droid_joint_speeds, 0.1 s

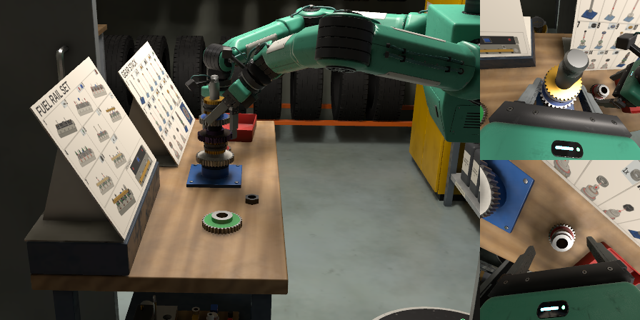R joints 92 19 -100 69 -85 80 1, 714 -86 952, 1 2 -100, 75 -66 -1, 107. L joints 109 32 -114 106 56 -55 -100, 700 96 1055, 68 -13 -72, -18 -98 0, 75. Torso joints 649. Camera 492 1648 1540, 9 -93 -36, -100 -10 1

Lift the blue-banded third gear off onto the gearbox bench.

[0.10, 0.21, 0.15, 0.47, -0.06, -0.29, 0.27, 0.00, 0.37, 0.03, 0.17, -0.07, 0.59, -0.13, -0.40, 0.41, -0.020]
